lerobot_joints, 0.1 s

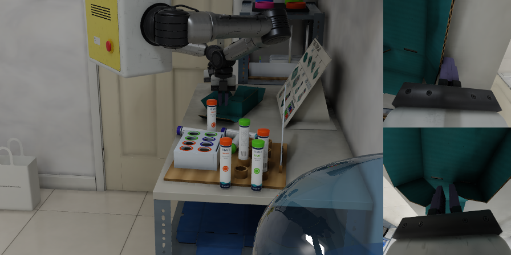R joints 88 6 -119 100 82 -62 42, 417 37 917, 0 -1 -100, 81 -58 1, 12. L joints 57 45 -76 90 77 -75 -103, 527 242 886, -5 -19 -98, -58 80 -13, 0. Torso joints 416. Base. Camera -743 -1607 1528, 49 80 -34, 85 -53 0
{"right_j1.pos": 88.3, "right_j2.pos": 6.3, "right_j3.pos": -119.0, "right_j4.pos": 100.0, "right_j5.pos": 82.5, "right_j6.pos": -62.2, "right_j7.pos": 41.6, "right_grip.pos": 13, "left_j1.pos": 56.9, "left_j2.pos": 44.6, "left_j3.pos": -75.9, "left_j4.pos": 89.6, "left_j5.pos": 77.1, "left_j6.pos": -74.6, "left_j7.pos": -102.8, "left_grip.pos": 0, "t1.pos": 416.2, "forward.pos": 0.0, "left.pos": 0.0, "turn_left.pos": 0.0}

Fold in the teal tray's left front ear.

{"right_j1.pos": 88.0, "right_j2.pos": 6.3, "right_j3.pos": -119.0, "right_j4.pos": 99.8, "right_j5.pos": 82.4, "right_j6.pos": -61.8, "right_j7.pos": 41.3, "right_grip.pos": 13, "left_j1.pos": 58.2, "left_j2.pos": 40.8, "left_j3.pos": -77.4, "left_j4.pos": 89.3, "left_j5.pos": 75.5, "left_j6.pos": -80.4, "left_j7.pos": -91.2, "left_grip.pos": 0, "t1.pos": 416.0, "forward.pos": 0.0, "left.pos": 0.0, "turn_left.pos": 0.0}
